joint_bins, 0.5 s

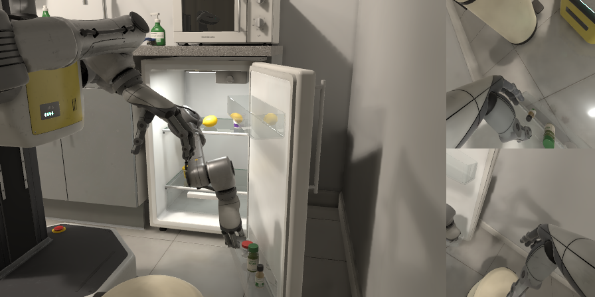R joints 78 63 -59 134 -117 93 -95, 479 -141 689, 0 0 -100, 100 0 0, 104, tips 9 -10 133, 25 112 135, 7 113 135, -11 113 131. L joints 42 38 -73 98 38 -74 -12, 572 201 321, 11 63 -77, -23 77 60, 56, tips 13 -15 134, 25 -87 135, 7 -87 135, -11 -43 71. Torso joints 363. Camera 787 -886 909, -22 94 -26, 97 22 0

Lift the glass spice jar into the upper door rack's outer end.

129 128 128 128 129 128 128 255 128 128 128 128 128 128 128 128 128 128 128 128 128 128 128 129 128 127 128 136 128 128 128 128 128 128 128 128 128 128 128 128 121
